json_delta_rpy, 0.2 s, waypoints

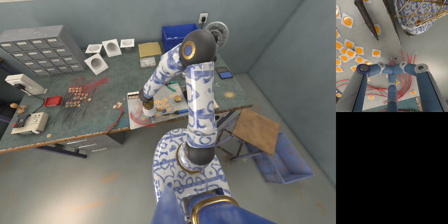R 367 169 782, 0 0 -100, -61 79 1, 0, tips 0 -5 133, 6 4 133, -6 4 134. Base. Camera 4 137 1480, 48 -11 -87, -22 -98 0

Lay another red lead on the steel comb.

{"arm": {"position": {"x": 1.7, "y": -6.4, "z": 1.3}, "thumb": {"thumb_x": 0.0, "thumb_y": 4.6, "thumb_z": -3.0}, "index": {"index_x": -5.5, "index_y": -3.6, "index_z": -3.6}, "middle": {"middle_x": 6.4, "middle_y": -4.6, "middle_z": -4.9}}, "base": {"forward": 0.1, "left": 0.1, "turn_left": 0.0}}
